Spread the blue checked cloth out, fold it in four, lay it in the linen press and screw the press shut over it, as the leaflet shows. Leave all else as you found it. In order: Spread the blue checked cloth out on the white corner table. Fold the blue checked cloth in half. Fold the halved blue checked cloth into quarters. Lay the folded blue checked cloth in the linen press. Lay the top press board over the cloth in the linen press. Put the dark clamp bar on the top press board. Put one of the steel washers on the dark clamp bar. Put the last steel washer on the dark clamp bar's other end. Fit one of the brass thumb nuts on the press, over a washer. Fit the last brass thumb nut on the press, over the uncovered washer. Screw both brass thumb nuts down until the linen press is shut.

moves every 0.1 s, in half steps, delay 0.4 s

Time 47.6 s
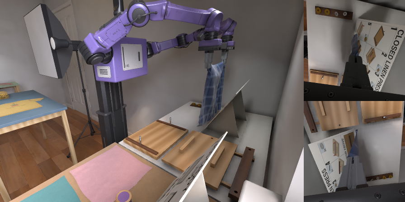C518 R571521440500600500422500563002e488459429 L617521498500600500578500437002e560479558

hold
Re504510484
Re507518471
Re507526461
Re509530461
Re508532465
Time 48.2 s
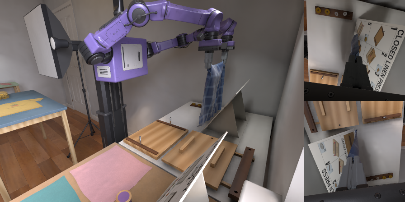C518 R571521440500600500422500563002e488459428 L617521498500600500578500437002e560480558

Re507534469
R498500500 L500500502508500494500
R496502499e504514484 L501498502518500486500
R495504497 L501498502528500478500
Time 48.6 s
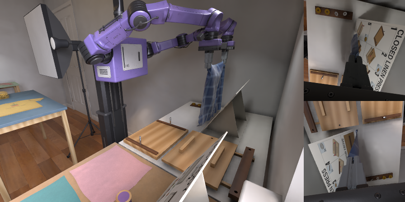C518 R571521439500600500422500563002e489465421 L618521498500600500578500437002e560479558

R495506497 L499496504531500474500
R490510500 L496502507533500475500
R484518507 L489508514533500475500
R471530520 L476526525527500480500
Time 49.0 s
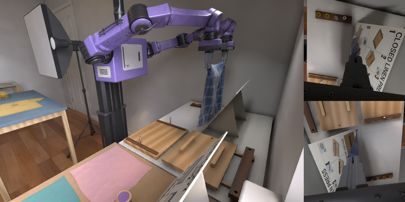C518 R570521439500600500422500563002e489468417 L618521498508599509578500437002e560478556

R458544531 L459540534520500484500e495510538
R445558543 L445558545512500491500
R434570553500500502500 L434570553
R429578558e488496479 L431578558
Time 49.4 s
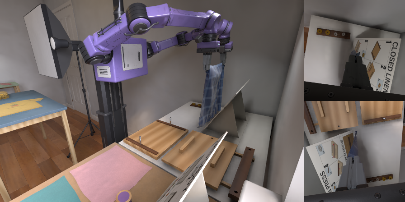C518 R568525440500600500422500563002e488467414 L616522500523593529578500437002e559475556

R429582558e493502484 L429584558
R430584556e498508489 L429586558
R430586554e503510497 L428588555
R430586556e507510504 L430586554
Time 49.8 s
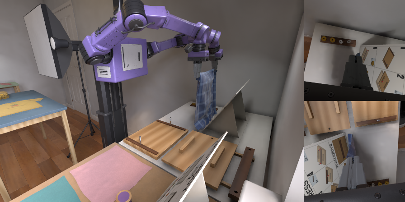C518 R556537449500600500422500563002e484465410 L605535509528590534578499437002e558480568

R430586556e512512511 L430588554
R430586556e516514518 L432588556
R432586556e521518525 L432588556
R432588554e523520532 L432586556
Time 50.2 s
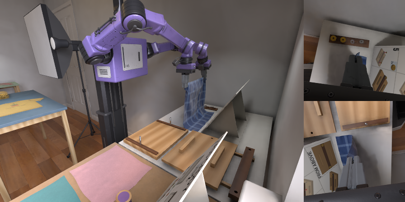C518 R543553460500600500422500563002e485467409 L592551520528590534578500437002e553487581

R432588554e526524539 L430588554
R433588552e527534535 L433586552
R433584552e528540539 L435584551
R440578548e525538541 L440578546
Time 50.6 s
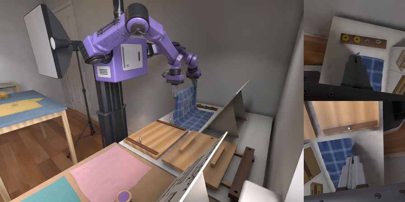C518 R531570470500600500422500563002e488470413 L579567531527590534578500437002e548494591

R447570541e522534546 L447572541
R453566536e519546531 L452566538
R455564535e518564521 L455566537
R457560533e514576503 L458562531
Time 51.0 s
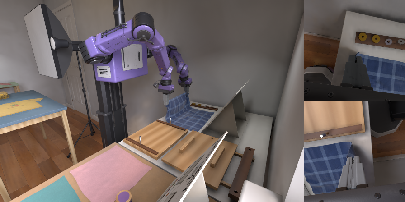C518 R518586480499600500422500563002e494476421 L567583540527590534578500437002e542499597

R462556530e509584496 L463556528
R470550524e504580493 L468548523e498510500
R475540519e499568494 L475540521
R478534515e497560495 L478534515
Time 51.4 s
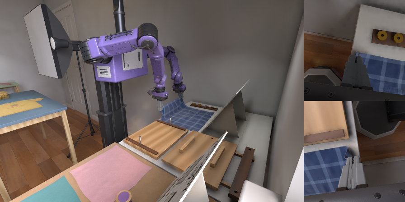C518 R510598487499600500422500563002e497487426 L558596547527590534578500437002e539502599

R480530516e494556490 L480530516
R483530512e493554494 L483528512
R485526511e494546501 L487526511
R490516508e496528501 L490518508
